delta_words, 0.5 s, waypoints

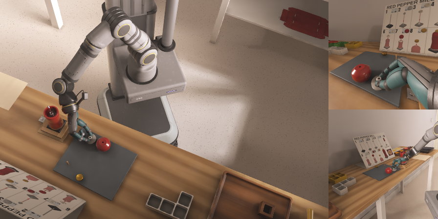R -192 1240 520, 69 67 -29, -38 0 -92, 3, tips 13 28 105, 13 51 106, 5 36 63. Base. Camera 1265, 7 88 46, 100 -8 0

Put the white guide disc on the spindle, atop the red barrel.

R left 1 up 25 cw 1 close 3t501511496i502489496m500500496 B500500500
